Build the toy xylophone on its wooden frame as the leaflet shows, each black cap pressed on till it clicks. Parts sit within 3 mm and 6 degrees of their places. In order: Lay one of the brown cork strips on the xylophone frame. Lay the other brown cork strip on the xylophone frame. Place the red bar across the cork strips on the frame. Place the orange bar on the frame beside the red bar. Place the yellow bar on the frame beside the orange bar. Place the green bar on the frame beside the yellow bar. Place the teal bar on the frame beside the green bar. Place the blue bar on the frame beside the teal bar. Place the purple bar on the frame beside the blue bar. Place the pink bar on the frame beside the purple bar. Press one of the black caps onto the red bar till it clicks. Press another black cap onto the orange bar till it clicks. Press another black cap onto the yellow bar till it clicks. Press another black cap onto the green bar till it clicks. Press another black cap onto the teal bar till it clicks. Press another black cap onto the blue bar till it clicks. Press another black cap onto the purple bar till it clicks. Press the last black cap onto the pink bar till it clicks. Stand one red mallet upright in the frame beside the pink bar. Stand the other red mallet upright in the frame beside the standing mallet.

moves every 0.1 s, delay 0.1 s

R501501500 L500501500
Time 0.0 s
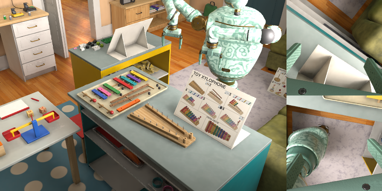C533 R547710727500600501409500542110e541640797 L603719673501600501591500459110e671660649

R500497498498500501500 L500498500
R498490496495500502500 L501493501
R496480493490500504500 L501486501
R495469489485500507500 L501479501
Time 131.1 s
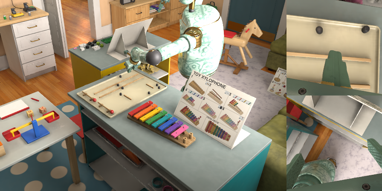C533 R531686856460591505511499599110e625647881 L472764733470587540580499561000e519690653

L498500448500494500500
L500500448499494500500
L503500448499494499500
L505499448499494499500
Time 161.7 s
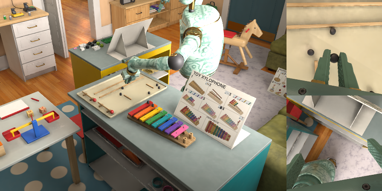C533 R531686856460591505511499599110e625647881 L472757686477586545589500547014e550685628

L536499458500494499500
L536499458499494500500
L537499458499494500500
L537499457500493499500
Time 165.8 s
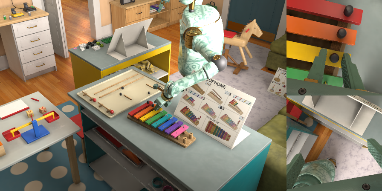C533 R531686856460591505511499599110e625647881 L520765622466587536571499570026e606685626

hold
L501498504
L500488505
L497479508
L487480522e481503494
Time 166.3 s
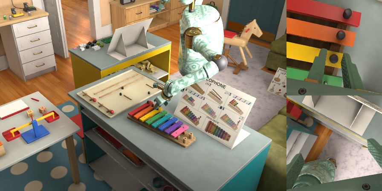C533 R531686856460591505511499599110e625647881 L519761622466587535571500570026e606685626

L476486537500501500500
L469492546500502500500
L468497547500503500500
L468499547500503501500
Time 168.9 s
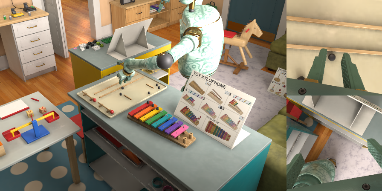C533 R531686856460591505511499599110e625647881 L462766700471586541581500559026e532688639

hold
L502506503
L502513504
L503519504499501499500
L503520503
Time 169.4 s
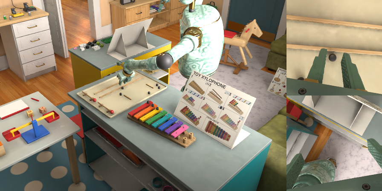C533 R531686856460591505511499599110e625647881 L462769700471586541581499559026e532689639

L504517503
L504512503
L503506502
hold
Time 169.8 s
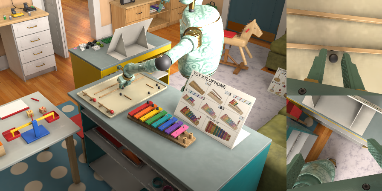C533 R531686856460591505511499599110e625647881 L462776700472587541581499558026e530692641

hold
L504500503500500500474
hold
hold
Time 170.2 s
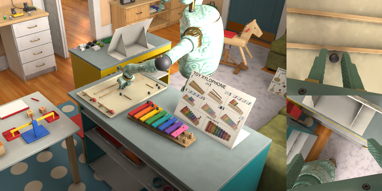C533 R531686856460591505511499599110e625647881 L462776700472587541581499558015e530692641

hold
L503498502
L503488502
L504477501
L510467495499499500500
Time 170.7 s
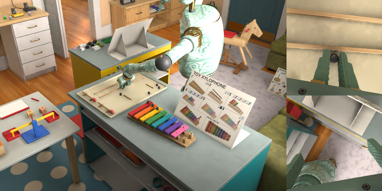C533 R531686856460591505511499599110e625647881 L462774700471587541581499559015e531692640

L517462485
L525468474500499500500
L531479466500499499500
L534489461500498499500
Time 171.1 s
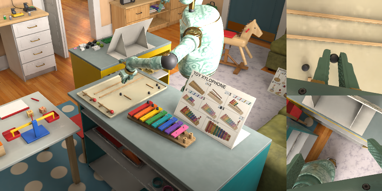C533 R531686856460591505511499599110e625647881 L467760693470587540580500560015e541686633

L535494460500498499500
L536497459500498499500
L536498459499498500500
L536499458499497499500
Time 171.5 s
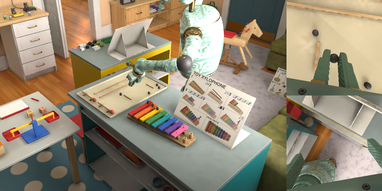C533 R531686856460591505511499599110e625647881 L481756675469586539578500562015e561685624

L536499458500497499500e542501497
L535499459e539503498
L536499459500498500500e536505500
L536498458500497500500
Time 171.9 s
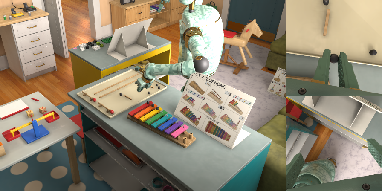C533 R531686856460592505511499599110e625648881 L494755657467586538576500565015e583685622

L536498459500497499500
L535500459500498499500
L534499459500498500500
L535499458500497500500
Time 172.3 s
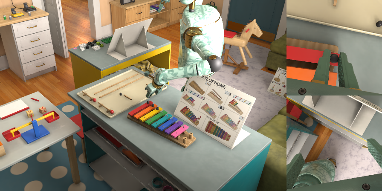C533 R531686856460591505511499599110e625647881 L509754638466586537574500568015e600685624

L535499459e509502503
L534500460500498499500e502505501
L531502463
L525504472
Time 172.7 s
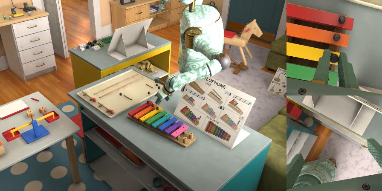C533 R531686856460591505511499599110e625647881 L522754620464586536571500570015e611684628

L518505481
L510504492
L504502499
hold
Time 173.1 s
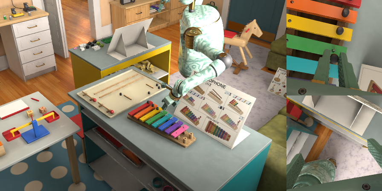C533 R531686856460591505511499599110e625647881 L530755610465586536571500570015e613684629

hold
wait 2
L501501504
hold
hold
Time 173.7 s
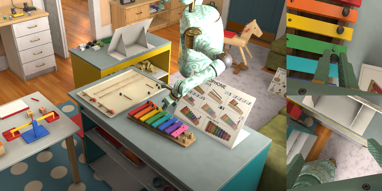C533 R531686856460591505511499599110e625647881 L530755610465587535571500570015e613684629

hold
L500503505
L497506508500499500500
L496509510
L496510509499500499500
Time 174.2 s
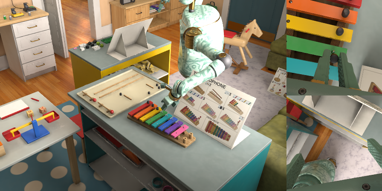C533 R531686856460591505511499599110e625647881 L529757612465587535571500571015e612684629

L497509507
L499509505
L501508504
L502507503
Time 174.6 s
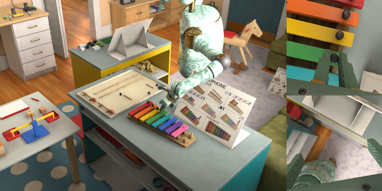C533 R531686856460591505511499599110e625647881 L527761614466587535571500571015e611685628

L502507503
L502508503
L502508503
L502507503e480511493
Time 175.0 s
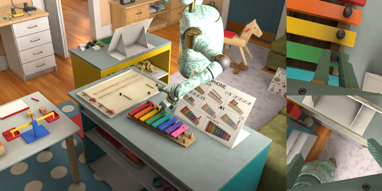C533 R531686856460591505511499599110e625647881 L527764614465587534571500571015e610685627

L502508503
L503509503
L503506503
L503503503
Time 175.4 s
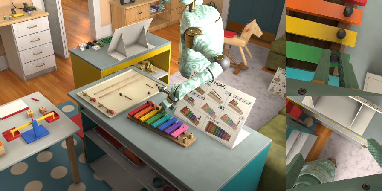C533 R531686856460591505511499599110e625647881 L527764614465587534571501571015e610687627

L502502503
hold
hold
hold
L501500502500500500500
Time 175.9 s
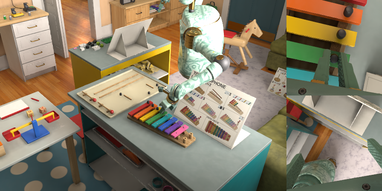C533 R531686856460591505511499599110e625647881 L527764614465587535571500571015e610686627

hold
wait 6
L501499503500500500511
hold
L502500503
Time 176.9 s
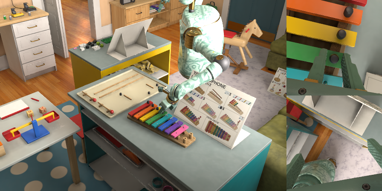C533 R531686856460591505511499599110e625647881 L527764614466587535571500571026e610686627

L503494504
L503484507
L502481521500506500500
L502486539500514500500
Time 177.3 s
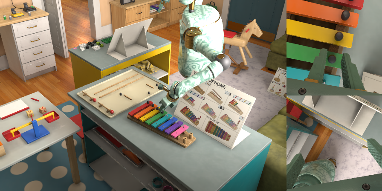C533 R531686856460591505511499599110e625647881 L527761614465587534571500571026e611685628

L502493550501522500500e483500493
L503497552501527500503e477504491
L503500552501529500500
L502503552500529500500
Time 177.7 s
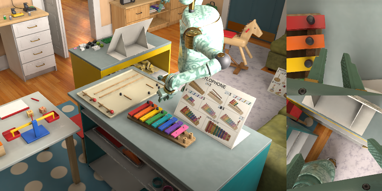C533 R531686856460592505511499599110e625647881 L527757635478587544590501543029e611683628

L501504551500529500500
L499506550501530500500
L496508548501529499500
L494510547500529499500
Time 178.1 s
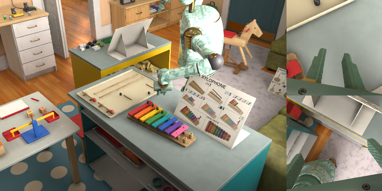C533 R531686856460591505511499599110e625648881 L527759655499587550600501502029e600682624

L491511546500529500500
L489513544500529500500
L489514544500528500500
L490513546500528500500
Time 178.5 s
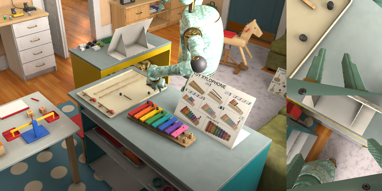C533 R531686856460591505511499599110e625648881 L523764673520587546592500460029e577685622

L493509549500521500500e440509514
L498504553500512500500e451506515
L505499555e463504514
L512496554
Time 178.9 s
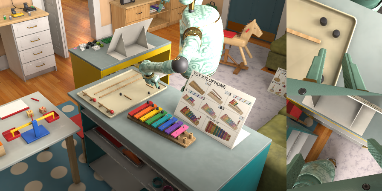C533 R531686856460592505511499599110e625647881 L520767694531587539578500437029e553688627

L513496545
L511500534
L507503521
L505502509501500500500
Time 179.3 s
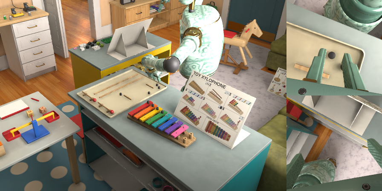C533 R531686856460592505511499599110e625647881 L524766710531587539578500437029e542690632

L503501503
hold
hold
L501505501
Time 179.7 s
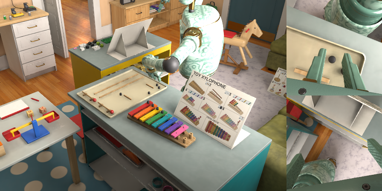C533 R531686856460591505511499599110e625647881 L525766711531586540578501437029e541691633

L501511500499500499500
L501517500
L501520501
L502519501
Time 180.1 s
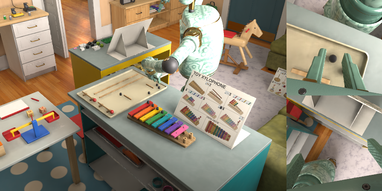C533 R531686856460591505511499599110e625647881 L525771711532586539578499437029e540693634

L502515501
L502510501
hold
hold
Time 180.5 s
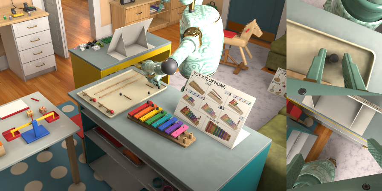C533 R531686856460591505511499599110e625647881 L525776710532586539578499437029e539695635

L502500502499500500471
hold
hold
hold
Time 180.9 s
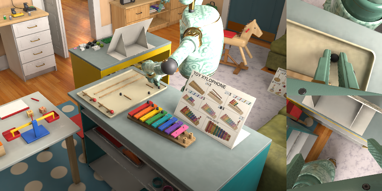C533 R531686856460591505511499599110e625647881 L525776710532586539578499437014e539695635

hold
L501493502500500500500
L501481502
L498476490
L492479472
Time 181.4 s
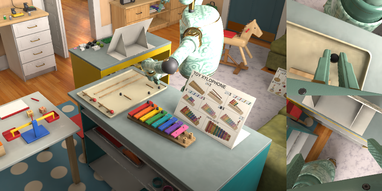C533 R531686856460591505511499599110e625647881 L524771710532586539578500438014e540694634

L487485458
L486492451
L487496448
L489497447
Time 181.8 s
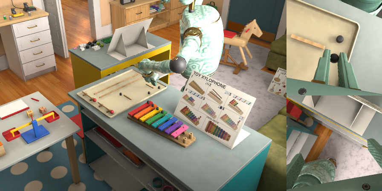C533 R531686856460591505511499599110e625647881 L518765692532586540578500438014e550689628

L498496448499496500500
L509494450499490500500
L518493452499485500500
L523493455499483500500
